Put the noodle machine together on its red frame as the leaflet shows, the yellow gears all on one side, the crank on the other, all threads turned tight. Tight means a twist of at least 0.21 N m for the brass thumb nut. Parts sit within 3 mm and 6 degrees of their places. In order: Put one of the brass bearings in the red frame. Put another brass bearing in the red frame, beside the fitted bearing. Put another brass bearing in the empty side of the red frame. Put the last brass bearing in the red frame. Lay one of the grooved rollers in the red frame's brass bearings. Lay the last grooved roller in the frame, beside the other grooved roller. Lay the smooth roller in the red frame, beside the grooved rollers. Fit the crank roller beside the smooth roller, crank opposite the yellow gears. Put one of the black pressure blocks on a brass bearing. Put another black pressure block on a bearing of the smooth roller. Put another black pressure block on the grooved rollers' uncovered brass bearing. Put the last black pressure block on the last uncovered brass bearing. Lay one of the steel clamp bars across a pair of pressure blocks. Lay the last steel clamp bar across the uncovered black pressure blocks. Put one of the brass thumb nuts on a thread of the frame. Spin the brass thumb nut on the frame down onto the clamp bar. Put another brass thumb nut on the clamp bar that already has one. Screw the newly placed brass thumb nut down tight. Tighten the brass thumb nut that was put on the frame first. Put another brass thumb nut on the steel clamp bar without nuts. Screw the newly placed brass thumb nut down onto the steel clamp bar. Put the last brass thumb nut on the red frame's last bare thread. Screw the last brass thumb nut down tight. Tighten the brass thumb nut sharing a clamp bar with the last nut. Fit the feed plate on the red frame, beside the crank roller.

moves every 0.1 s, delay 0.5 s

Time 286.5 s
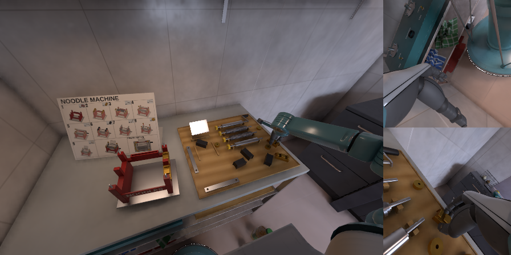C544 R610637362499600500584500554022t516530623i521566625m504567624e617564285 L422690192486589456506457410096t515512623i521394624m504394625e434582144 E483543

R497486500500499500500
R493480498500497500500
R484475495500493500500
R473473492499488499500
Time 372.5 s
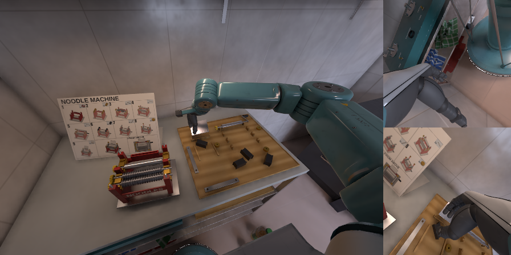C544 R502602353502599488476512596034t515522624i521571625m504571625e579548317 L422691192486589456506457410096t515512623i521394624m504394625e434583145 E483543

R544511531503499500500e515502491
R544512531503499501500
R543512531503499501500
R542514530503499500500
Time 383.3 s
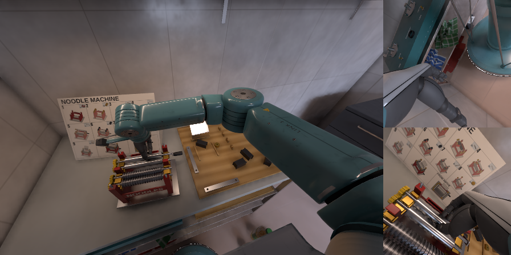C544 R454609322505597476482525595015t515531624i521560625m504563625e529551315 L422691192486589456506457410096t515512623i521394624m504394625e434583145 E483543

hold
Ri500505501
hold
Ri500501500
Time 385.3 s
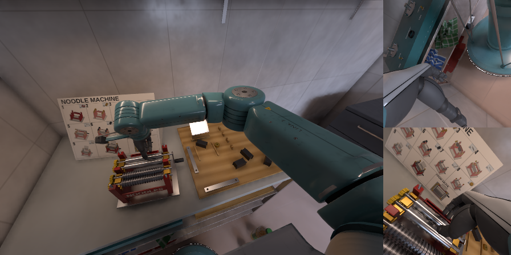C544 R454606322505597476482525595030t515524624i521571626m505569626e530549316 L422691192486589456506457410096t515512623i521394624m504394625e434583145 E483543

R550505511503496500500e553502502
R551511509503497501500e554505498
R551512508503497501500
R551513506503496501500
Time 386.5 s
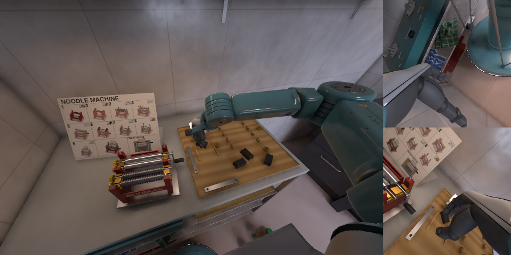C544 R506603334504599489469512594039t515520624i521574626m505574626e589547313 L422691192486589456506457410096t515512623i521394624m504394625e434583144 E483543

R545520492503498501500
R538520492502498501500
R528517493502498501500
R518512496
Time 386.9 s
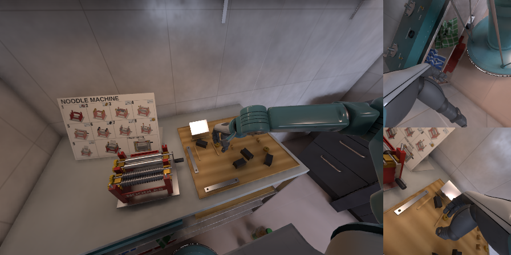C544 R528609333502600494464506593039t515520624i521574626m505574626e610548298 L422691192486589456506457410096t515512623i521394624m504394625e434583144 E483543

R510506498500499500500
R504503499
R501501500500500500500
hold
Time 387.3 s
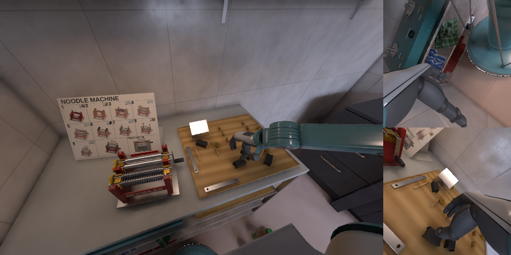C544 R548617330501600499459502591039t515520624i521574626m505574626e624548279 L422691192486589456506457410096t515512623i521394624m504394625e434583145 E483543

hold
hold
hold
hold
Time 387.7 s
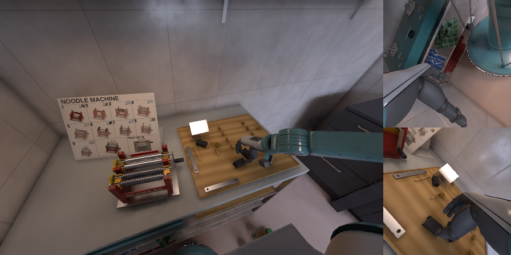C544 R555621328500600500457500590039t515520624i521574626m505574626e626547274 L422691192486589456506457410096t515512623i521394624m504394625e434583144 E483543

R500501500
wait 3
R499504501
R499509501
R500516501
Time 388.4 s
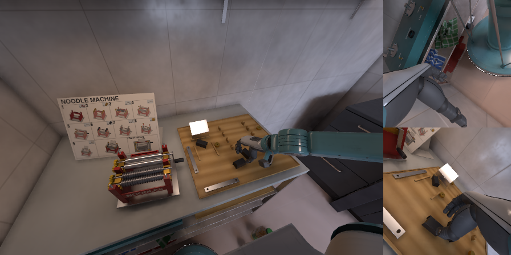C544 R555622329500600500458500591039t515520624i521574626m505574626e626547274 L422691192486589456506457410096t515512623i521394624m504394625e434583144 E483543

R499522500500501500500
R500523500
R500520500
R500513500
R500507500
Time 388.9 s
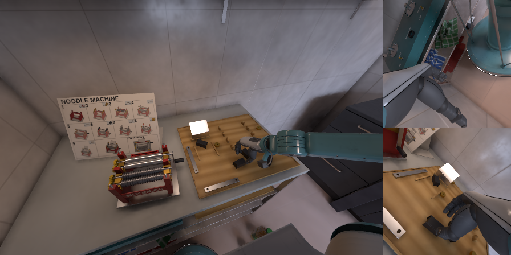C544 R555623329500600500458500591039t515520624i521574626m505574626e625548275 L422691192486589456506457410096t515512623i521394624m504394625e434583145 E483543

R500503500
hold
hold
Rt500504500i500496500m500496500
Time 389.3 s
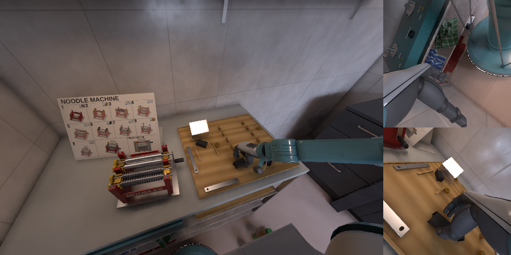C544 R555633329500600500458500591039t515520624i521574626m505574626e624550279 L422691192486589456506457410096t515512623i521394624m504394625e434583144 E483543

Rt500509500i500490500m500491500
Rt500503499i500497499m500498499
Rt501510498i500493498m500496498
Rt500503500i500495500m500495500
Rt500497501i500501501m500496501
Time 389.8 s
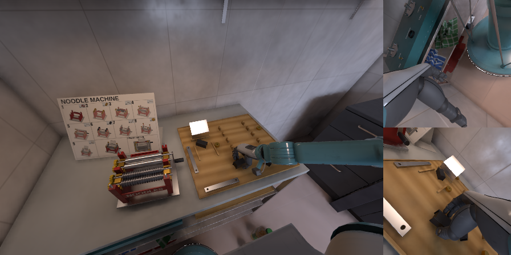C544 R555635329500600500458500591039t515520624i521574626m505574626e623551280 L422691192486589456506457410096t515512623i521394624m504394625e434583144 E483543

Rt500502500i500499500m500501500
Rt501514496i499494497m500500498
Rt502523493i499488496m500496498
Ri499487496m500494498
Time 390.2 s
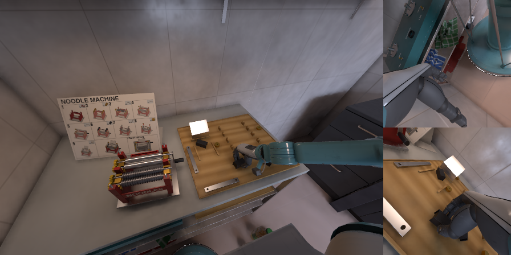C544 R555635329500600500458500591026t515526624i521567625m505568625e623551280 L422691192486589456506457410096t515512623i521394624m504394625e434583144 E483543

Rt502520494i500485496m500492498
Rm500492497
Ri499485495
Rt503521493
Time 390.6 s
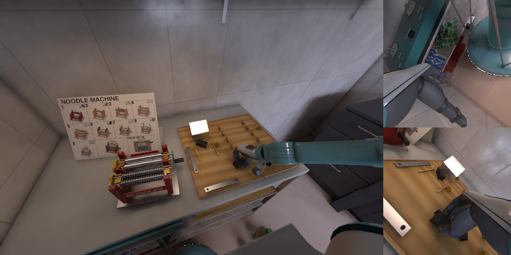C544 R555634329500600500458500591025t515526624i521566625m505566625e623551280 L422691192486589456506457410096t515512623i521394624m504394625e434583144 E483543

hold
hold
R500498500
R500494500
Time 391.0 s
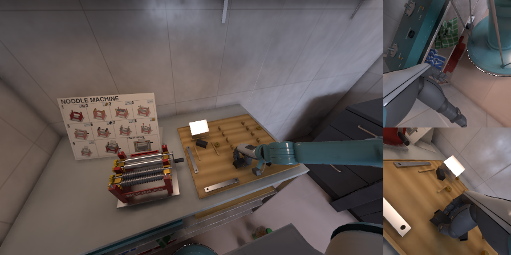C544 R555634329500600500458500591022t515529624i522565625m504566625e623551280 L422691192486589456506457410096t515512623i521394624m504394625e434583144 E483543

R498487500500499500500
R494481500500497500500
R485474499500493500500
R477470498500489499500
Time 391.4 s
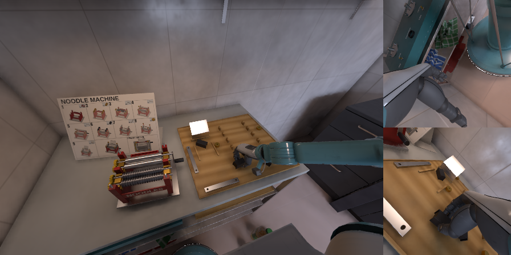C544 R555635329500600500458500591022t515529624i521565625m504566625e623551280 L422691192486589456506457410096t515512623i521394624m504394625e434583144 E483543

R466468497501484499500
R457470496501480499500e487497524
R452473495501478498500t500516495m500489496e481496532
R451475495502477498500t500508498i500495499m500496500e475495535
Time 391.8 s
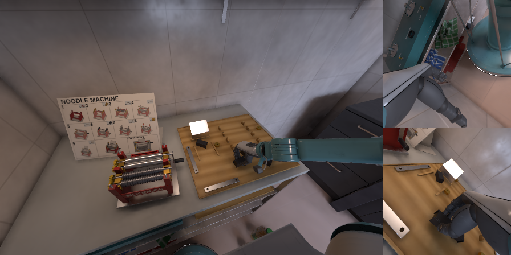C544 R554631329500600500457500590022t515529624i520565625m504566624e624550278 L422691192486589456506457410096t515512623i521394624m504394625e434583144 E483543

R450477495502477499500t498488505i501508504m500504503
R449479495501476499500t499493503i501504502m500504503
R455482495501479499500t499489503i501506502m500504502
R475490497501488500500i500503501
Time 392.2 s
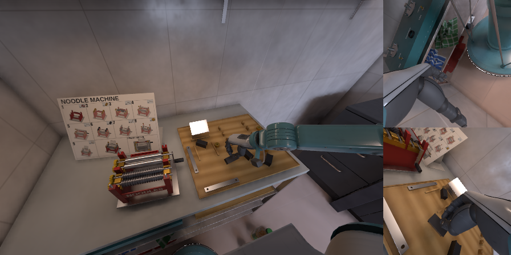C544 R540616328501600501438500578000t517543619i520554621m504560623e621549284 L422691192486589456506457410096t515512623i521394624m504394625e434583145 E483543

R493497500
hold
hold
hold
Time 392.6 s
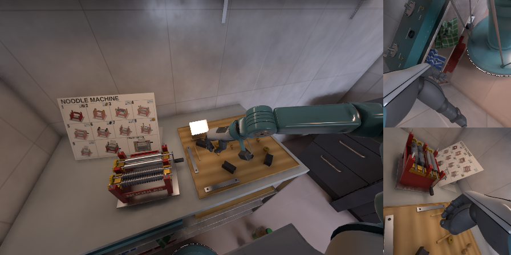C544 R518606326503600505415500552007t515538623i521559624m504560624e609546299 L422691192486589456506457410096t515512623i521394624m504394625e434583144 E483543

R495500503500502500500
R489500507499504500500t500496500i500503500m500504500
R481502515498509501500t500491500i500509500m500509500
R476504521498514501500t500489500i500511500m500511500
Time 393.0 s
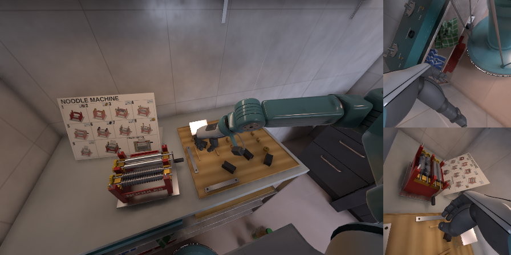C544 R512604325503600506410500543015t515532624i521562625m504562625e604545304 L422691192486589456506457410096t515512623i521394624m504394625e434583144 E483543

R475506526498520502500
R478507528497525503500
R486507527497527504500
R494506525498528504500e483506507
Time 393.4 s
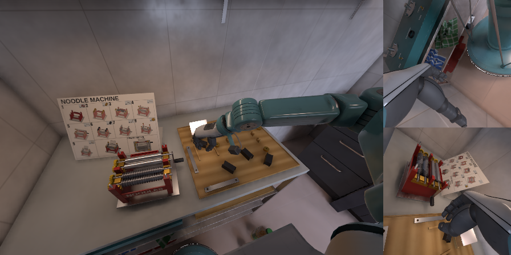C544 R510604326503600505411500545017t515531624i521563625m504563625e602545305 L422691192486589456506457410096t515512623i521394624m504394625e434583144 E483543

R501505522498528504500e487504505
R505505520498528505500
R508505519499528505500
R511504518499528505500
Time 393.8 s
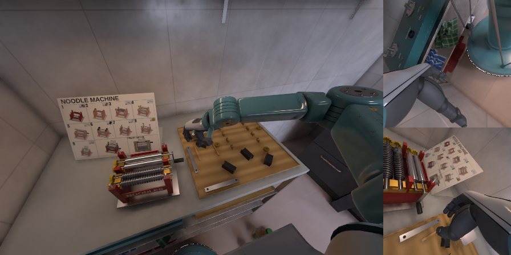C544 R500606337501600500427501568037t515521624i521573625m504573625e590548313 L422691192486589456506456410096t515512623i521394624m504394625e434583144 E483543

R514505516499528505500
R516505515500527505500
R517505514501527504500e498504500
R517505512501526504500
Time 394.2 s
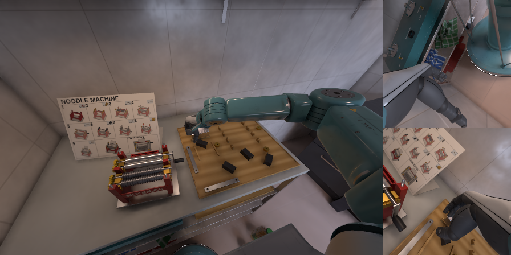C544 R499609346494600497461501592038t515520624i521574625m504574625e584551315 L422691192486589456506457410096t515512623i521394624m504394625e434583144 E483544

R515509510501522504500
R512514508501517503500
R508518505501511501500
R504519502501505500500
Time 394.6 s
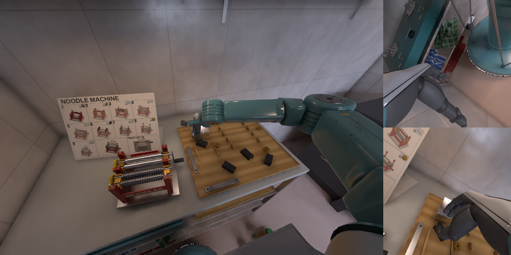C544 R504611354485599500501500600038t515520624i521574625m504574625e583555315 L422691192486589456506457410096t515512623i521394624m504394625e434583144 E483543

R501516500500502500500
R500510500
hold
R500501500
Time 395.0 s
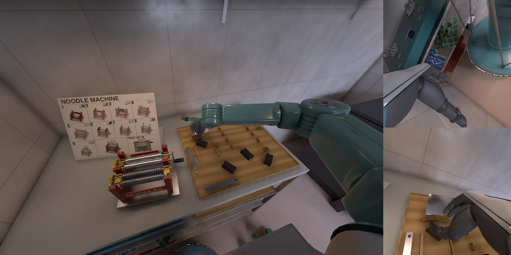C544 R510615358481598506534500594038t515520624i521574625m504574625e582558314 L422691192486589456506457410096t515512623i521394624m504394625e434583144 E483543

hold
hold
R500504500
R500509500
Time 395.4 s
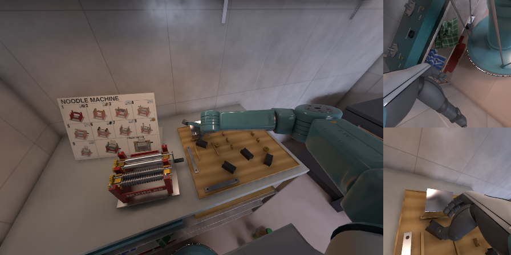C544 R511621359481598508538500592038t515520624i521574625m504574625e581562314 L422691192486589456506457410096t515512623i521394624m504394625e434583144 E483543

R501517499e499505499
R501523499500499500500e498507499
R501523500
R500520500
R500514500
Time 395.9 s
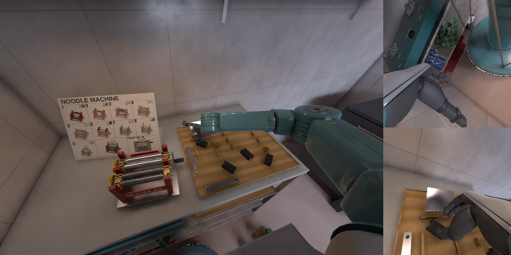C544 R511623359481598508538500592038t515520624i521574625m504574625e581562314 L422691192486589456506457410096t515512623i521394624m504394625e434583144 E483543

R500508500
hold
hold
Rt500502500i500497500m500498500
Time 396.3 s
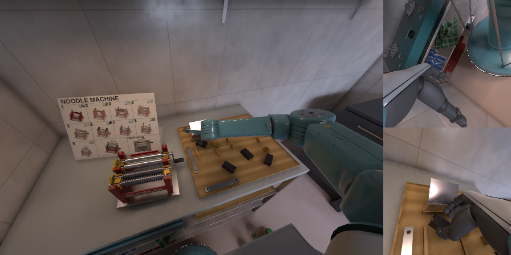C544 R512630359481598508537500593038t515520624i521574625m504574625e580565313 L422691192486589456506457410096t515512623i521394624m504394625e434583144 E483544

Rt500508500i500491500m500492500
Rt500506500i500494500m500494500
Rt501506499i500496499m500499499
Rt501513497i500492498m500497499
Rt502521494i499486496m500494498
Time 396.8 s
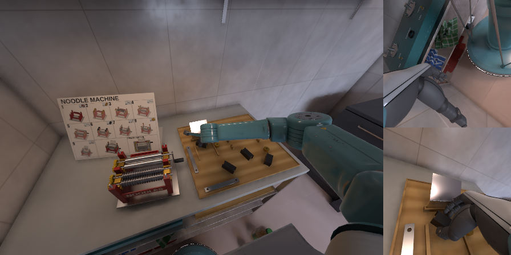C544 R512634359481598508537500593038t515520624i521573625m504574625e580567313 L422690192486589456506457410096t515512623i521394624m504394625e434583144 E483543

Rt502520494i499486495m500493498
Rt502520494i499485495m500493498
hold
hold
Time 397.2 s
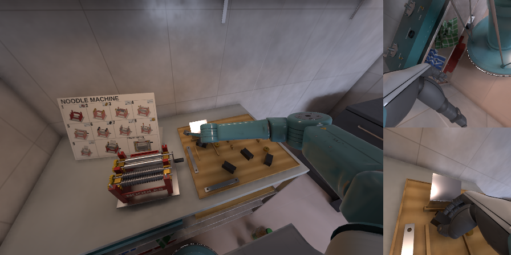C544 R512634359481598508537500593026t515526624i521567625m504568625e580567313 L422691192486589456506457410096t515512623i521394624m504394625e434583144 E483543

hold
R500498500
R500494500
R500487500
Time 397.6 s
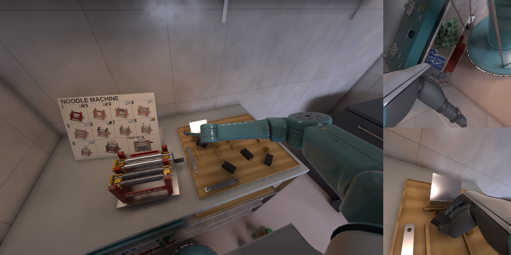C544 R512634359481598508537500593022t515529624i520565625m504566624e580567313 L422691192486589456506457410096t515512623i521394624m504394625e434583144 E483543

R500480500
R500472500
R500467500e505483503
R499464500e504480504
R497463499500498500500e503481503
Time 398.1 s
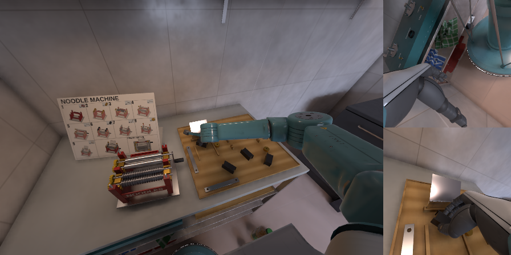C544 R512633359481598508537500593022t515529624i520565625m504566624e580567313 L422690192486589456506457410096t515512623i521394624m504394625e434583144 E483543

R491464496500494500500
R483467493499489499500
R472472488499482498500
R464474485500476498500
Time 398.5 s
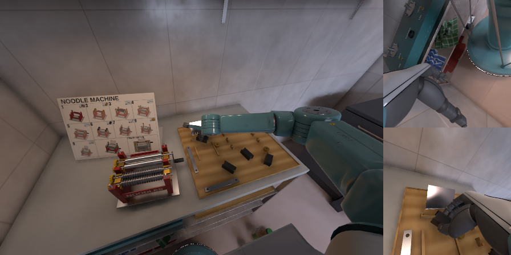C544 R512622359480598508537500593022t515529624i520565625m504566624e582562314 L422690192486589456506457410096t515512623i521394624m504394625e434583144 E483543

R460476482500473499500e486486506
R459477480500472499500e485485506
R459477479500472499500
R460477478500472499500
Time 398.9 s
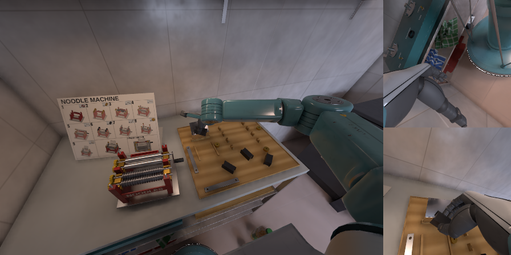C544 R508607357480598506529500596022t515529624i520565625m504566624e582555315 L422691192486589456506457410096t515512623i521394624m504394625e434583145 E483543

R461476476500471499500
R462477475500471499500
R463481474501472499500e478489503
R464487473501472499500e476491503
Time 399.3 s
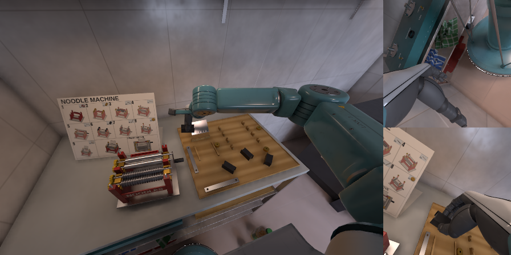C544 R491596349482598499491500600022t515529624i520565625m504566624e576549318 L422691192486589456506457410096t515512623i521394624m504394625e434583144 E483543

R464493472501471499500e475496502
R465500471501471499500
R466504469501472500500
R467507467501472500500
